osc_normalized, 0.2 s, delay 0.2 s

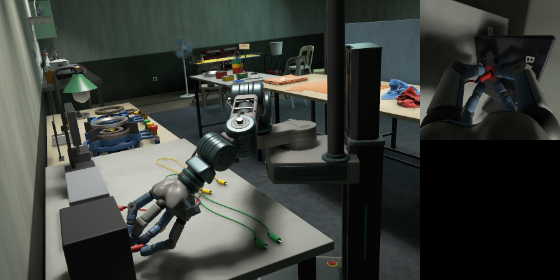R 410 712 69, 65 44 -62, 76 -34 56, 35, tips 0 -29 158, 24 0 156, 0 25 156, -28 0 157. Base. Camera 61 1387 502, 23 -93 -29, -97 -21 -10

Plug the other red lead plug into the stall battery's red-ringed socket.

[-0.039, -0.033, -0.038, 0.001, 0.000, 0.022, 0.60, 0.000, 0.036, -0.009, -0.068, 0.000, -0.016, 0.000, -0.057, -0.016, 0.042, 0.000, -0.009, 0.000, 0.000, 0.000]
